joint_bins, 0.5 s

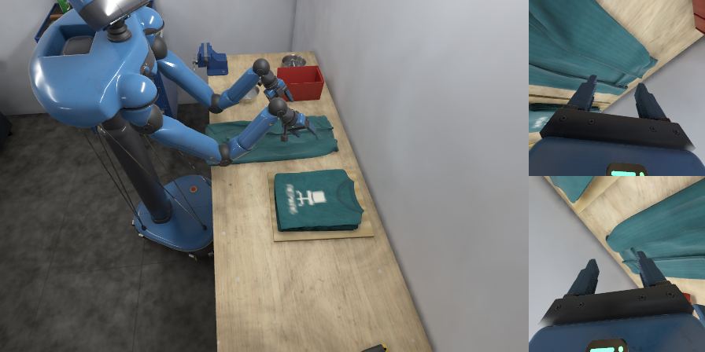R joints -6 37 104 1 -101 -60, 694 -149 1050, 63 8 -77, -73 42 -55, 69. L joints -16 36 107 1 -110 -47, 641 54 1035, 50 -16 -85, 79 48 38, 69. Torso joints 605. Base. Camera 349 -1022 1991, 11 57 -81, 99 -15 3

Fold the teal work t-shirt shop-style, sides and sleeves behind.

132 131 111 132 149 170 162 123 121 129 142 132 197 163 128 128 128 128
